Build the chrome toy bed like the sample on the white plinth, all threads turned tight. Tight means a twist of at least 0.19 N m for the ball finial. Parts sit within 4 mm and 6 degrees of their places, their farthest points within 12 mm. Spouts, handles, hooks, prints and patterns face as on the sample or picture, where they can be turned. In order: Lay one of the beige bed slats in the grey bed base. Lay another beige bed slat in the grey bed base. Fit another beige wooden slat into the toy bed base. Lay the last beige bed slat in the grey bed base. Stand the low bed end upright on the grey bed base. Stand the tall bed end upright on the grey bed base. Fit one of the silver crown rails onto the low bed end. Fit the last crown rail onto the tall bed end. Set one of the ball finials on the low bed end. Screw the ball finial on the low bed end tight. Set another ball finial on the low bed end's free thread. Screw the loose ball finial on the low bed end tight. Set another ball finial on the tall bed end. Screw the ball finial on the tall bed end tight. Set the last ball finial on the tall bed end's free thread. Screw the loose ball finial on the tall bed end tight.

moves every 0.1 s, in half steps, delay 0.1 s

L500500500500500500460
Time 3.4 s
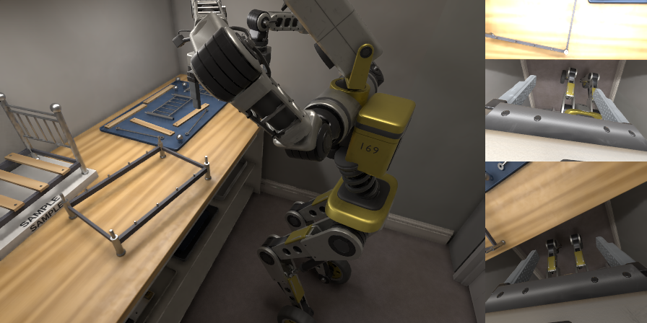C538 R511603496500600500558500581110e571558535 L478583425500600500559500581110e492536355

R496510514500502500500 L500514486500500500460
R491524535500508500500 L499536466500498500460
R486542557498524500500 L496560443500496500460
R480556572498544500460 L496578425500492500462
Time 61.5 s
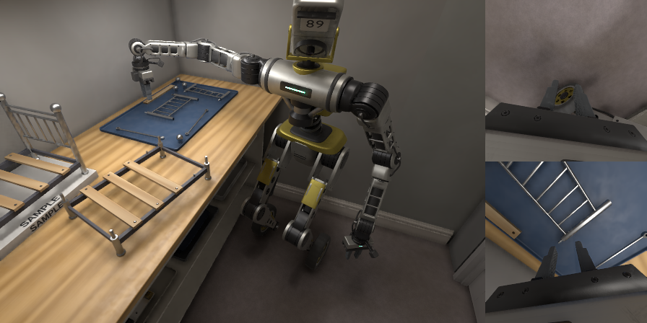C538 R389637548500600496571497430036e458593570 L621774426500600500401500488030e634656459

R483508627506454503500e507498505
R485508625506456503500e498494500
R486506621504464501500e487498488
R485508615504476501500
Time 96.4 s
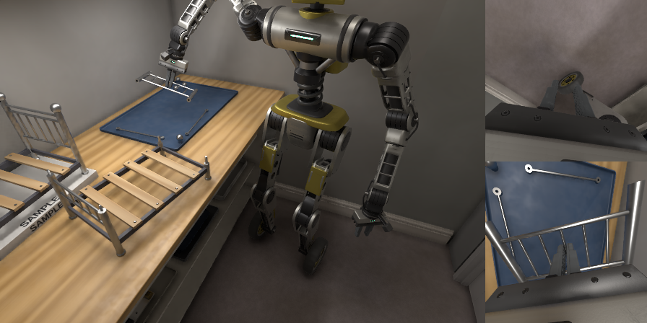C538 R418621536468594489407471524005e480524577 L621733426500600500401500488030e634615459

R522476455469558472500
R524476453468554465500
R524476453467548461500
R525476451465542457500e495528509
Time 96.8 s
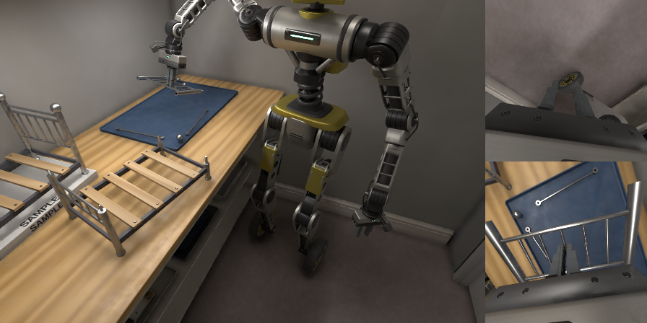C538 R423616526486596476423504563005e480526578 L621733426500600500401500488030e634615459

R527476449466538453500e489524505
R527476447464534451500e479506491
R527474447464530449500e474494484
R527474447465526445500e464496479
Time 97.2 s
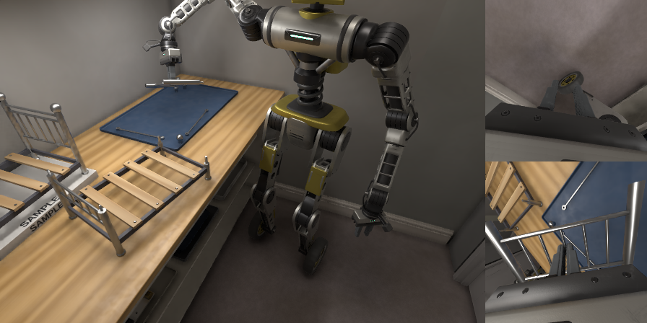C538 R429610515511587451452548573005e475528577 L621733426500600500401500488030e634615459

R527474449463522443500e461500477
R527472447463518443500e457504474
R527470447464516441500e455512474
R525470449466516439500e457522476
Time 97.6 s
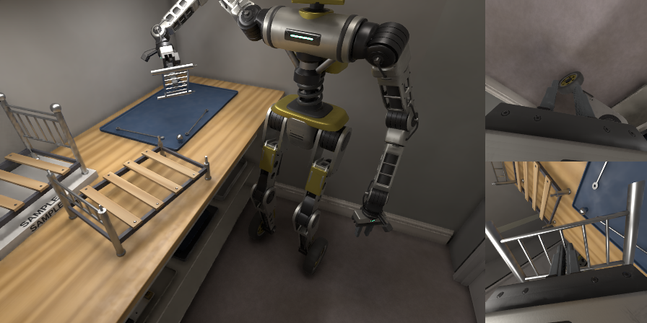C538 R435605503536559427491580560005e466530572 L621733426500600500401500488030e634615459

R523472451466514439500
R521472450464514441500
R519472452464514441500
R519472452466514441500
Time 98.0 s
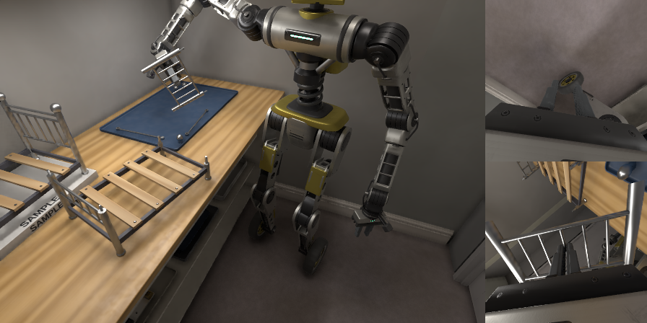C538 R439599493545517412536587535005e458539568 L621733426500600500401500488030e634615459

R517472452466516441500
R514474453466520441500
R510476453468522441500
R508480453467526443500
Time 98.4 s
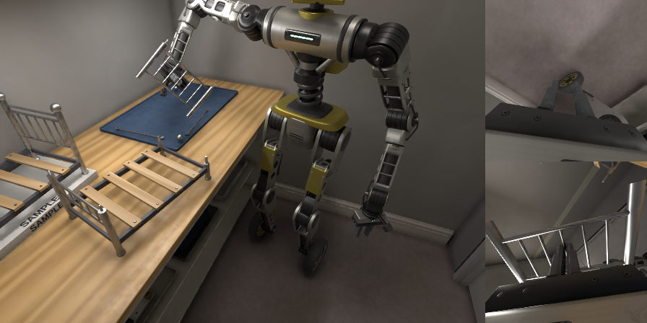C538 R442593482529475408574567506005e453547564 L621733426500600500401500488030e634615459

R506482452469530445500
R504486454471536448500
R502488454473540448500
R503496448480544451500
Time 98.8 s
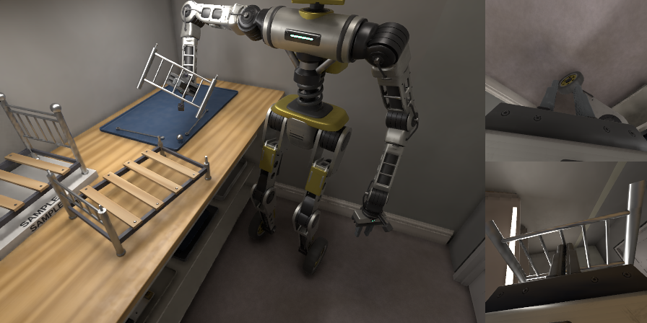C538 R443590472489450414591529471005e448558559 L621733426500600500401500488030e634615459

R504506438492546453500
R508522422514540453500
R514542407534526456500
R515566405546510460500e485538450
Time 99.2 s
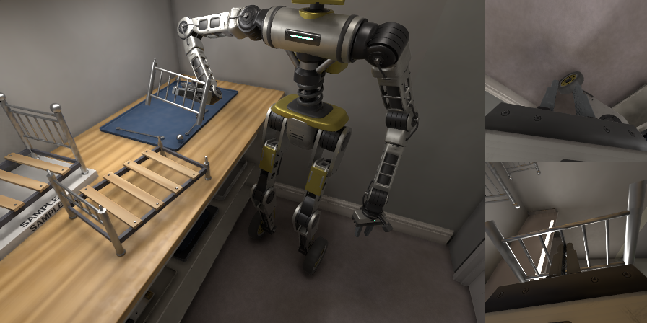C538 R444596455448468421583502445005e444570550 L621733426500600500401500488030e634615459

R507584416545500466500
R499580445531498478500
R495564475518498488500
R495536493
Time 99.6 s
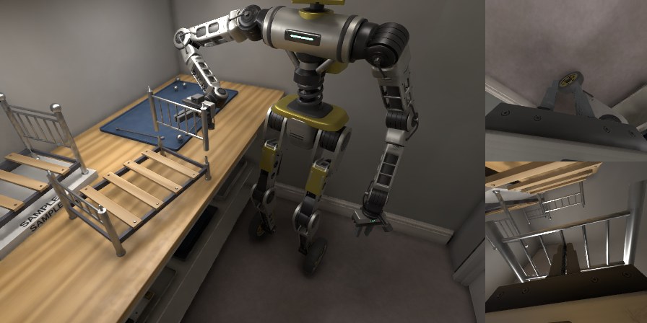C538 R445612443445499417583500445005e442577542 L621733426500600500401500488030e634615459

R496510499
hold
hold
hold
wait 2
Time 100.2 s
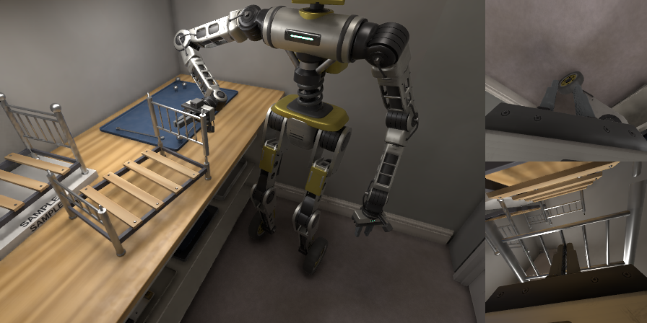C538 R445614443445500416584500445005e442577542 L621733426500600500401500488030e634615459

hold
R498500500498502500500
R498504500
R500506502498502500500
R500506502
R500508500
